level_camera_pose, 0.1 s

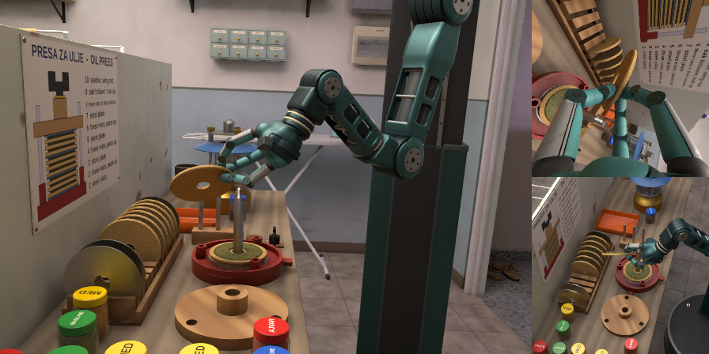R -72 163 872, -84 50 21, -25 -70 67, 4, tips 0 -16 152, 6 4 150, -6 4 150. Base. Camera 374, 1 20 98, 100 -4 0
R482541468416550521475430567004t500500500i500500500m500500500 B500500500

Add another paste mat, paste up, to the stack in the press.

R487540472414544528476419554000t500516492i492488493m508490493
